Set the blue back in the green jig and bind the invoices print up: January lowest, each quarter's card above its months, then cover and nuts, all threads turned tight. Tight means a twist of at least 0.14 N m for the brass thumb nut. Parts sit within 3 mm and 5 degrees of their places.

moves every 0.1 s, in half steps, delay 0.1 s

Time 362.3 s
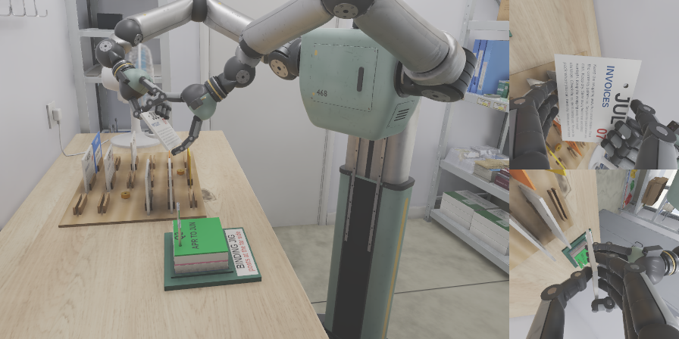C520 R439558507564560452572432512001t500490645i523508647m500509647r477509647e454489598 L445563491421560492439422514109t500565645i523439647m500438647r477437647e543485443

L502498502t500497500i500504500m500503500r500503500
Lt500497500i500504500m500503500r500503500
Lt500497500i500504500m500504500r500503500
Lt500498500i500499500r500503499
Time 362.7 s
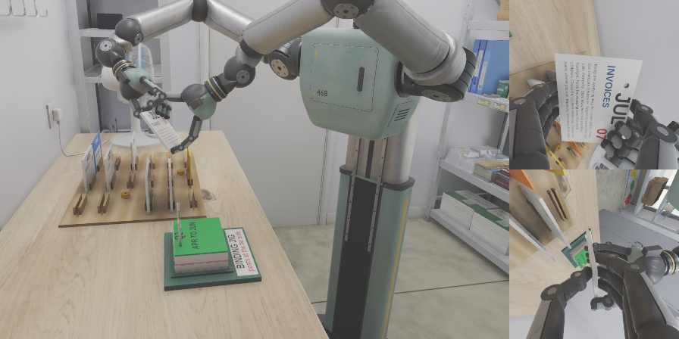C520 R439558507564560452572432512001t500490645i523508647m500508647r477509647e454489598 L445563492421560492439422515103t500562645i523442647m500442647r477440647e543485443

Lt500502500m500499500r500503499
Lr500503500
Rt500507497i500496499m500493497r500495498 Lt500497500i500502500m500501500r500499500
Rt500503499i500499499m500498499r500498499 Lt500491501i500505500m500504500r500502501
R502496502t500499500i500501500m500501500r500501500 Lt500487502i500507501m500506501r500505501
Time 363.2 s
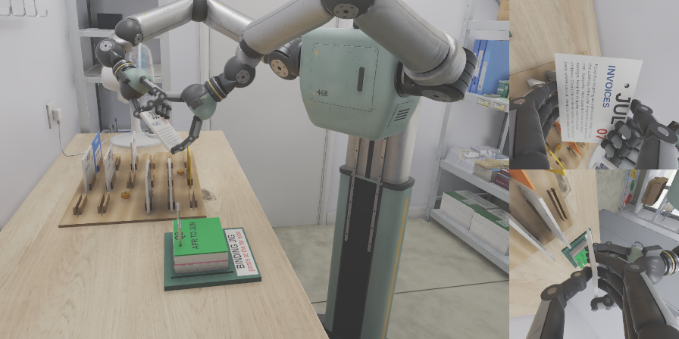C520 R439558507564560452572432512003t500489645i523509647m500509647r477510647e454489598 L445563492420560492439422515101t500561645i523442647m500442647r477442647e543485443

L504498500t500488502m500506501r500506501
Rt500499500i500501500m500501500r500501500 Lt500488501i500507501m500507501r500506501
Rm500501500r500501500
R502496502t500497500i500503500m500503500r500503500
R497490506t500493500i500506500m500506500r500506500
R487482513t500491500i500509500m500509500r500509500 L506498497500500498500
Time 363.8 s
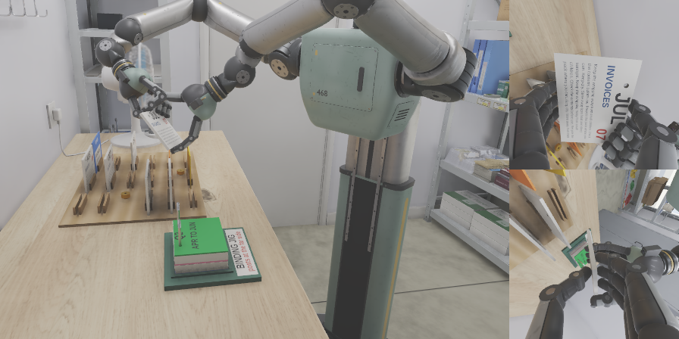C520 R438557508564560452572432512009t500486646i523512647m500512647r477513647e455489598 L445563491420560492439422514100t500560645i523442647m500442647r477442647e543485443

R470478525500500504500r500506500 L512502485501498492500
R452482537501498512500t500496500r500504500 L523508467505494485500
R431500548504494524500m500501500 L542518439507490473500
R413520553506492534500 L557528416510486459500
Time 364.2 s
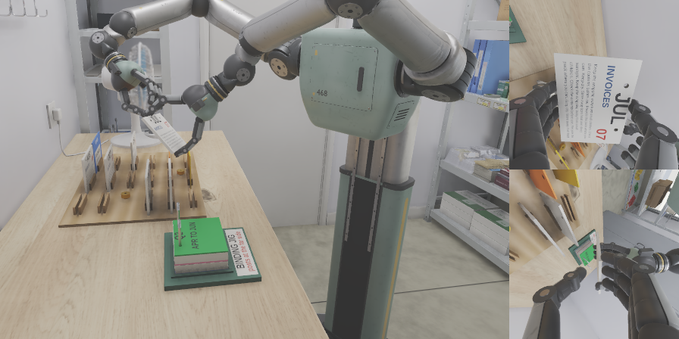C520 R427555516559566453578439512023t500479646i523519647m500519647r477519647e456483595 L450566485428569491430429510100t500560645i523442647m500442647r477442647e546485439

R401536557506492542500 L566534399511484453500e534500456
R399542557509492543500 L566536397511484451500
R398546561509490543500 L567536394513482448500
R398550561509490545500 L567538394513482448500
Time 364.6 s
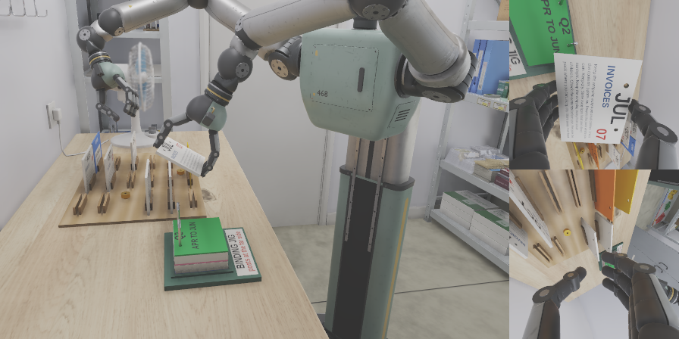C520 R404564527539583460592464516022t500479646i523520647m500519647r477519647e456480585 L465574462459591492409458494100t500560645i523442647m500442647r477442647e553486429

R398562561507492546500 L567540392513484448500
R405568556507492544500 L564542401511484451500
R421568551506494538500 L552542420508486461500
R442558538505496530500 L537538446505492473500
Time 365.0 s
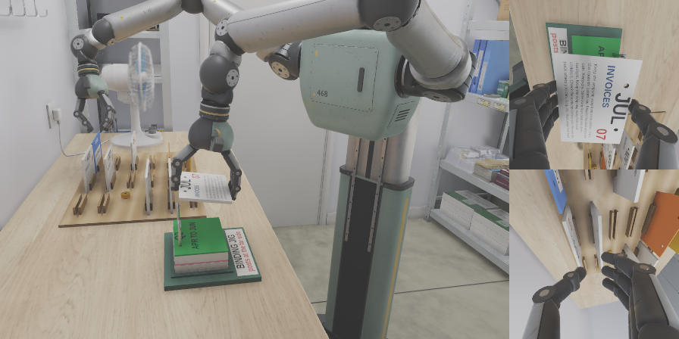C520 R382578539515593466597492521022t500479646i523520647m500519647r477519647e452485582 L478584442493600498402493481100t500560645i523442647m500442647r477442647e553491426

R468536521502498518500 L523524469502496484500
R491516509 L513508489
R502502502 L506500499
L504498500
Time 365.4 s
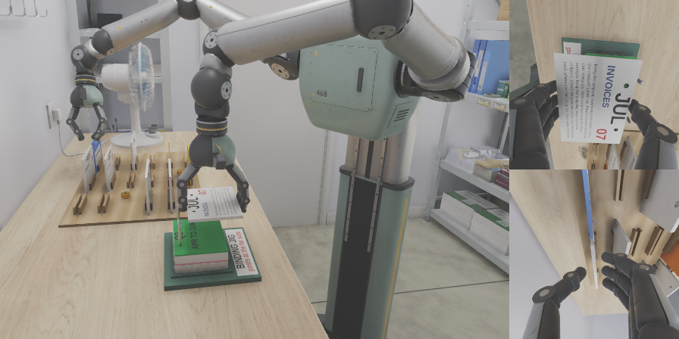C520 R377584542508594466597500522022t500479646i523520647m500519647r477519647e451488582 L481587438500600499402500479100t500560645i523442647m500442647r477442647e552493426

hold
hold
hold
hold
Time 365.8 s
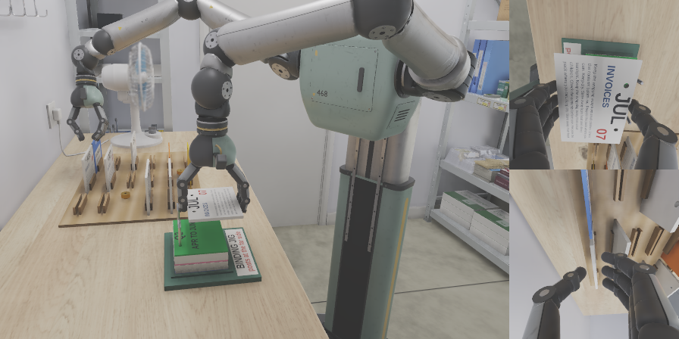C520 R377584542508594466598500522022t500479646i523520647m500519647r477519647e451488582 L481588438500600499402500479100t500560645i523442647m500442647r477442647e552493426

R504506502 L496500498
R502520502500500502500 L488500497
R502538502 L475502495500498502500
R502550500 L469504493
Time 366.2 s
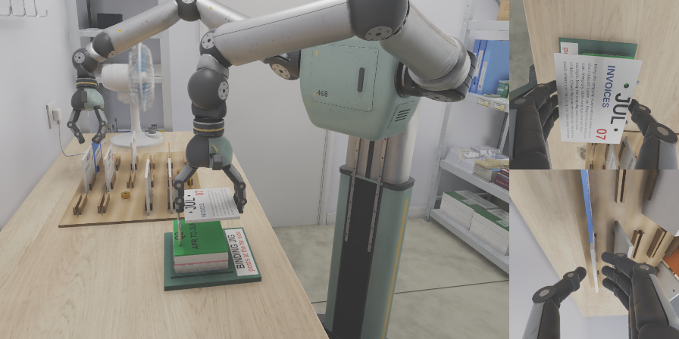C520 R376588542507594467598500522022t500479646i523520647m500519647r477519647e449490582 L478588437500600499402499478100t500560645i523442647m500442647r477442647e549494428

R502542500 L476504497
R504526502 L488502497
R506510499 L500502498
L506504499
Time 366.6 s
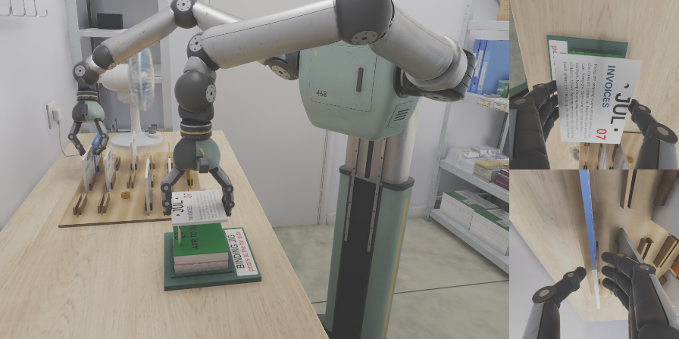C520 R376596542507594466598500522022t500479646i523520647m500519647r477519647e448494582 L473589436500600499402499478100t500560645i523442647m500442647r477442647e546496431

R506496499 L506508499
L504508500
L502504500
hold
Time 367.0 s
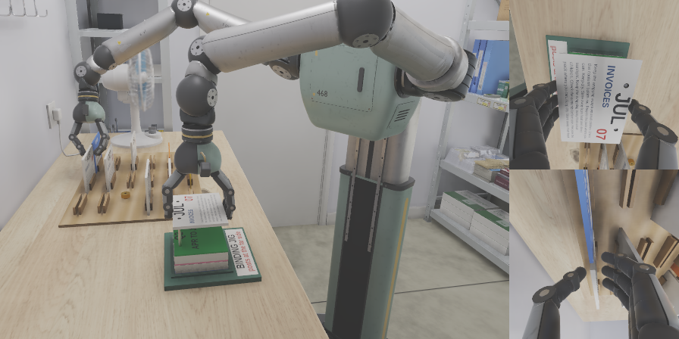C520 R376596542507594466598500522022t500479646i523520647m500519647r477519647e448494582 L474591436499600499402499478100t500560645i523442647m500442647r477442647e546497430

hold
hold
L504498500
Rt500504500i500497500m500497500r500498500 L504500500
Rt500507500i500494500m500494500r500495500 L504510500
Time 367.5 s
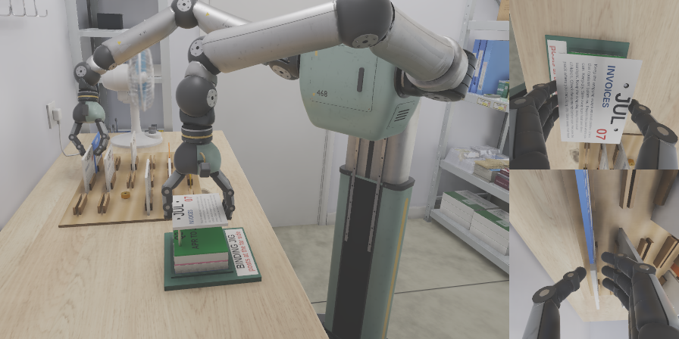C520 R376596542507594466598500522022t500479646i523519647m500518647r477519647e448494582 L474591436499600499402499478100t500560645i523442647m500442647r477442647e546497430

Rm500494500r500495500 L504522502
Rt500507499i500494499m500493499r500495499 L504540502e486520505
Rt500507499i500494499m500493499r500494499 L504550502
Rt500506500i500494500m500494500r500495500 L504540500
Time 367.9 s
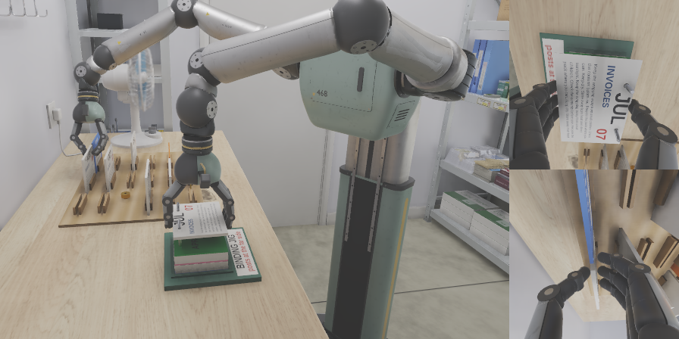C520 R376596542507594466598500522006t500487645i523512647m500511647r477513646e448494582 L474599436500600499402499478100t500560645i523442647m500442647r477442647e545501430

Rt500506500i500495500m500495500r500496500 L504522500
Rt500500499i500495500m500500499r500496501 L502508502
Rt500500499i500500499m500500499r500495500
Rr500498500
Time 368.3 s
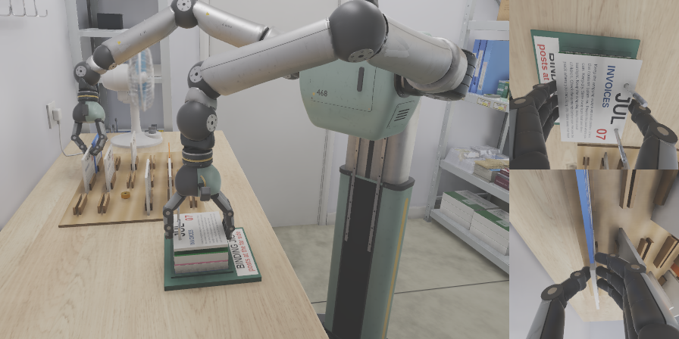C520 R376596542507594466598500522005t500487645i523509647m500510647r477509647e448494582 L474603436499600499402499478100t500560645i523442647m500442647r477442647e544503430

Rt500508498i500497499m500496499r500499499
Rt500512496i500494498m500494498r500498498
Rt500514495i500493498m500493498r500496498
R504492500r500495498 Lt500492501i500506501m500506501r500504500
R504474500m500492498 Lt500497500i500502500m500502500r500501500
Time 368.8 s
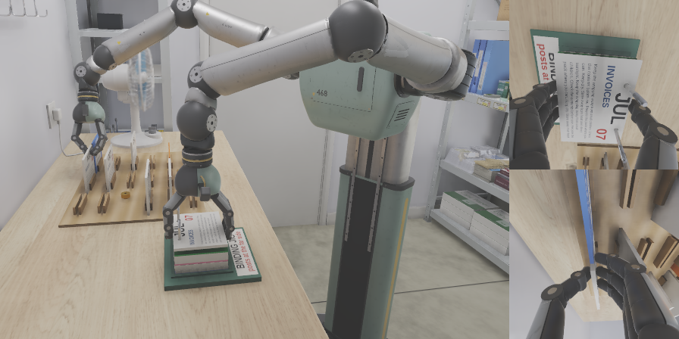C520 R376596542507594466598500522002t500490645i523509647m500509647r477510647e448494582 L474603436499600499402499478100t500560645i523442647m500442647r477442647e544503430

R504450500t500511495i500493497m500492497r500494497 Lt500501500i500499500m500499500r500499500
R506414499
R508386499 L504496500t500501500i500499500m500499500r500499500
R520382502 L506490499t500501500i500499500m500499500r500499500
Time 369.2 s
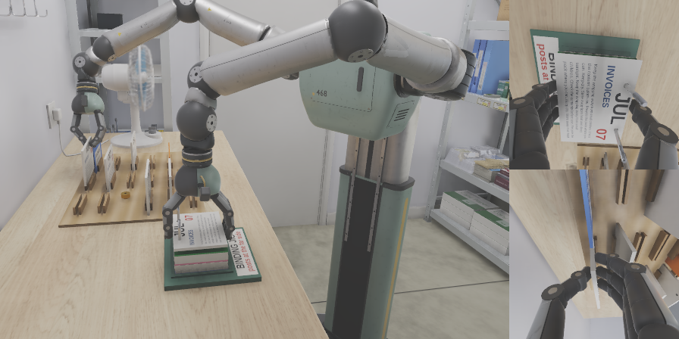C520 R377582542507594466598501522001t500490645i523509646m500509647r477510647e452485583 L474603436499600499402499478104t500562645i523441647m500441647r477440647e544503430

R534398502500498498500 L504480500t500503500i500497500m500497500r500497500
R544434493499500492500 L502446504500500502500t500507500i500493500m500493500r500493500
R554464478498502484500 L499412512499502506500t500506501i500491500m500491500r500491500
R576484458497506472500 L494406535496506517500t500508500i500491500m500492500r500492500
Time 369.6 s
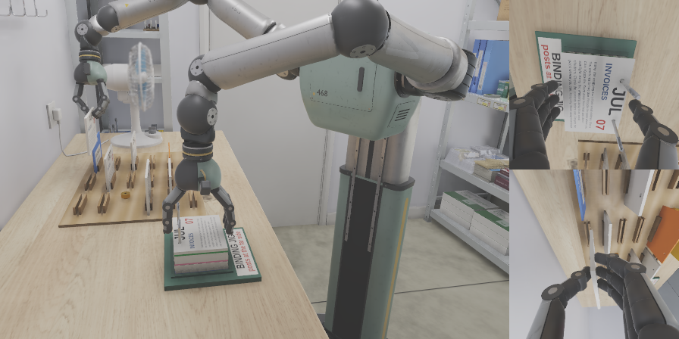C520 R384564542510593466598497522001t500490645i523508646m500509647r477510646e459475585 L474594437498600499402498478113t500566645i523436647m500436647r477436647e547496430

R594486440494508462500 L487418564493510527500i500495500m500495500
R606486433494508458500 L483430588492512539500
R609486430493508456500 L479434605489516547500
R613486426493508454500 L474436613487518552500
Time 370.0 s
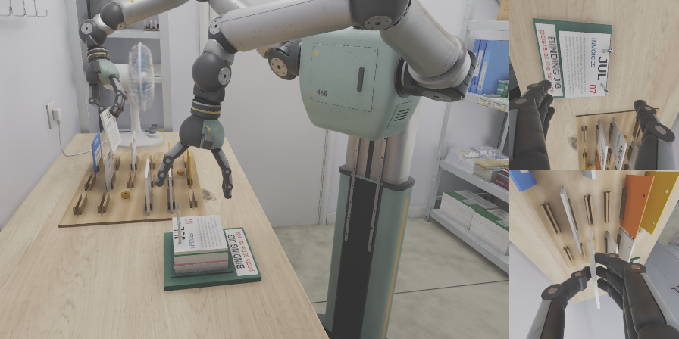C520 R405562529533586462594471516001t500490645i523509646m500509647r477510646e459475588 L469577452474596494404474487125t500572645i523429647m500429647r477429647e554487428

R609486428491508455500 L472438614489518551500e500470522
R606488433491510457500 L468442612489518551500e489472533
R600490435494510458500 L463450610489516549500e476482543
R583490447494508466500 L460458601491516545500e467494548
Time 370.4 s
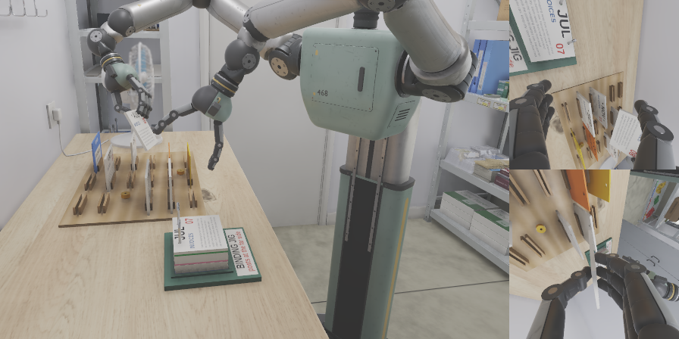C520 R429559514556570455581443512001t500490645i523509646m500509647r477510646e456483595 L460564476439579490421439503126t500573645i523429647m500429647r477429647e552481435

R557494464496504476500 L460470581492514539500e467502546
R532496479 L469482553495510529500
R511498493498502496500 L486492524497504514500
L497496506
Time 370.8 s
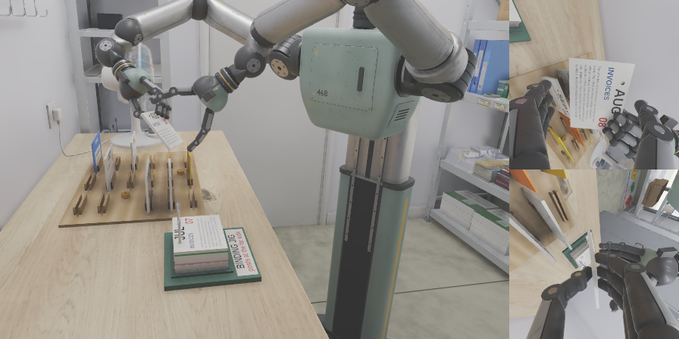C520 R439558507564561453573432511001t500490645i523509646m500509647r477510646e455488598 L452558492422561492438423514126t500573645i523429647m500429647r477429647e546481442

hold
hold
R504498502
L502500500t500498500i500502500m500501500r500501500
L496504498498500498500t500495500i500505500m500504500r500504500
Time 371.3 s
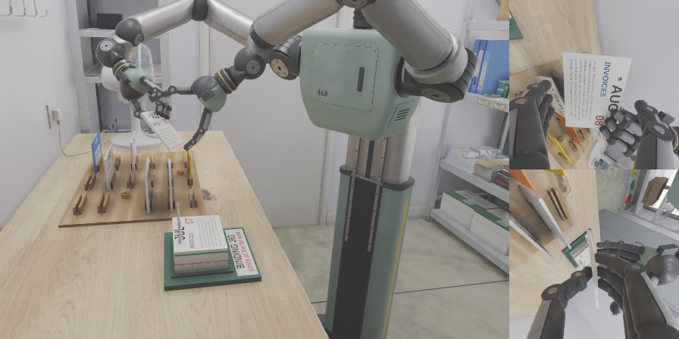C520 R439558507564560452572432511001t500490645i523509646m500509647r477510646e455488598 L451558492421561492439422514126t500573645i523429647m500429647r477429647e546481443

L490508497495500494500t500495500m500504500
L482514498495500494500t500496500i500505500m500504500r500504500
L476520497t500497500i500504500m500504500r500504500
L484514498t500497500i500504500m500504500
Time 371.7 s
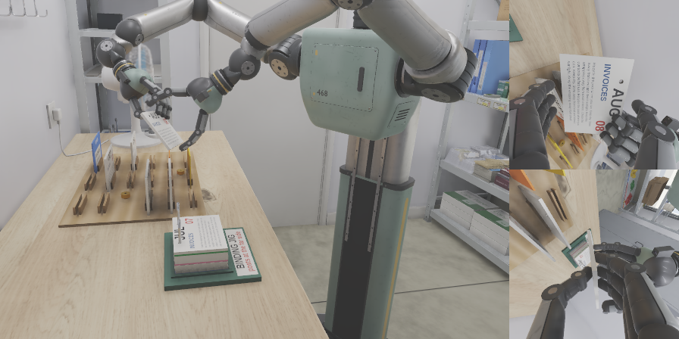C520 R439558507564560452572432511001t500490645i523509646m500509647r477510646e455488598 L448561491423563490436424516116t500567645i523435647m500434647r477434647e543483445

L496506498i500504500m500504500r500503500
L502498500500500500500t500497500i500504500m500504500r500503500
Lt500497500i500504500r500503500
Rt500510496i500493497m500491496 Lt500497500i500504500m500503500r500503500
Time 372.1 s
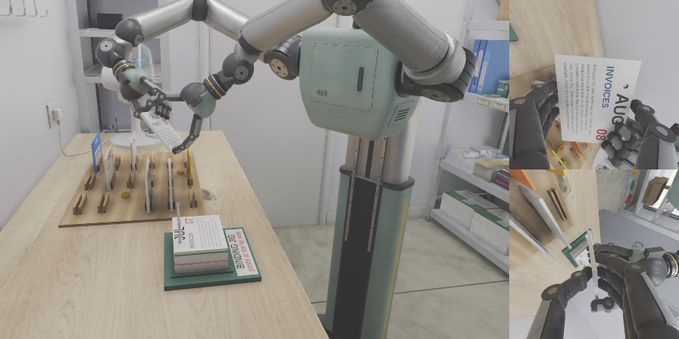C520 R439558507564560452572432511001t500490645i523509646m500509647r477509646e455488598 L446563491423563490436425515107t500564645i523440647m500439647r477438647e543484445

Lt500497500i500499500m500504500r500503500
Lt500497500i500499500r500503500
Lt500501500m500499500r500503500
L504498500t500499500i500501500m500500499r500499500
Lt500495501i500503500m500503500r500501500
Rt500508497i500495498m500493497r500496499 Lt500489502i500506501m500505501r500504501
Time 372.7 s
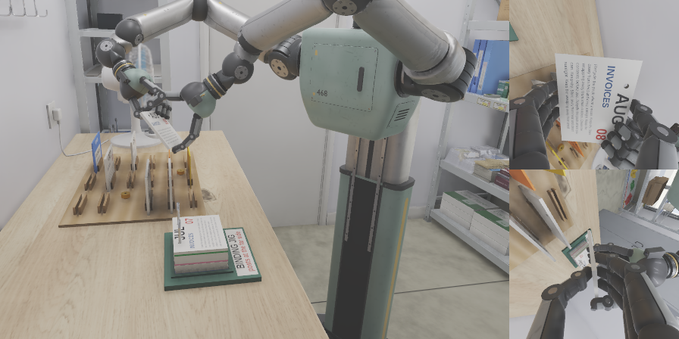C520 R439558507564560452572432511001t500490645i523509646m500509647r477509646e455488598 L446563491423563490436425516103t500561645i523441647m500441646r477441647e543484445

Rt500503499i500498499m500498499r500499499 Lt500488501i500506501m500506501r500506501
R502496502t500499500i500501500m500501500r500501500 Lt500488501i500507501m500507501r500507501
hold
Rt500499500i500501500m500501500r500501500
Ri500501500r500501500 Lm500507501
R502496502t500497500i500503500m500503500r500503500
R495488507t500493499i500506500m500506500r500506500
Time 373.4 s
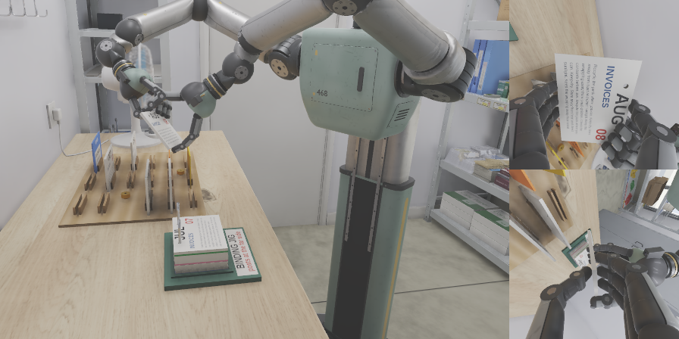C520 R439558507564560452572432511005t500488646i523511647m500511647r477511647e455488598 L446563491423563491436425516101t500560646i523442647m500442647r477441647e543484445

R489482511t500490499i500509500m500508500r500509500 L506498497500500498500
R486482520501498506500t500493499i500507500r500507500 L512504485501498494500
R486488524502496516500i500504500r500503500 L523510467505494485500
R500508520506494534500 L542520439509490473500
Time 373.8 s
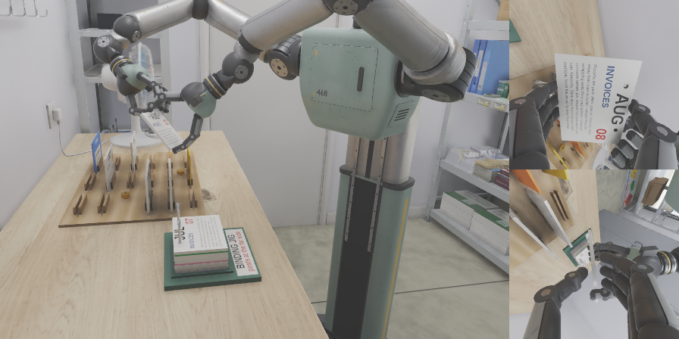C520 R435555511562562453574434512021t500480645i523518647m500518647r477519647e457484598 L447564489426566490433427514101t500560646i523442647m500442647r477441647e544484443

R520534514509490547500 L557528414512486463500
R531552511510488555500 L568534398511482455500e531504452
R533566511510488559500 L569536394513482452500e526506461
R533580513510488559500 L566536397513482450500
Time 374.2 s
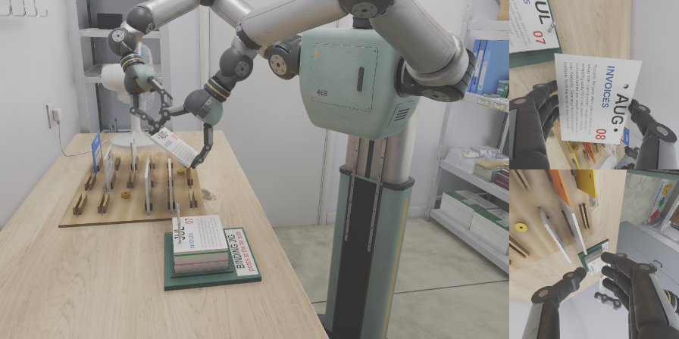C520 R438564514539583460592464515022t500479645i523519647m500519647r477519647e465473599 L460571470449585490414448500101t500560646i523442647m500442647r477441647e551485432

R531586511508488555500 L566540397513482450500
R523570508506492542500 L564542397513484452500
R515548505505496528500 L562546399511484455500
R508524501 L550542420508486463500
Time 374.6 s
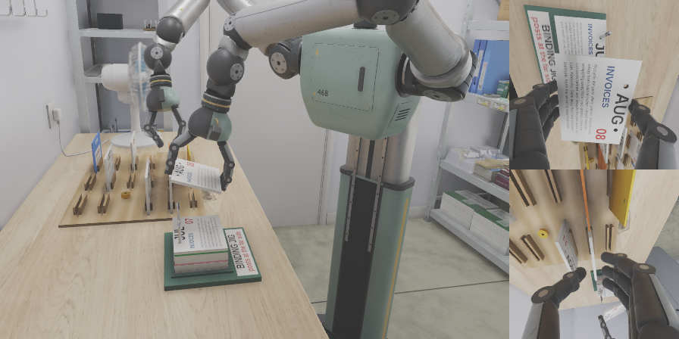C520 R443581516511594466598497522022t500479645i523519647m500519647r477519647e466470597 L475581448483598496403482484101t500560646i523442647m500442647r477441647e554490426

R506508501500500504500 L538538444507490473500
L521522472503494486500
L511508491
hold
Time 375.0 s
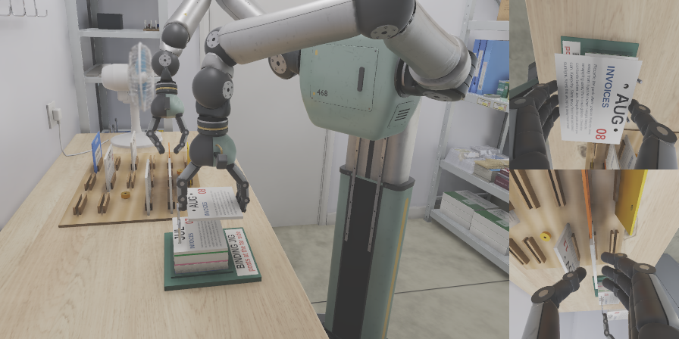C520 R443584516507594467598500522022t500479645i523519647m500519647r477519647e466470597 L481588438500600500403500478101t500560646i523442647m500442647r477441647e552493426

hold
L502498500
hold
R502500500 L502498500
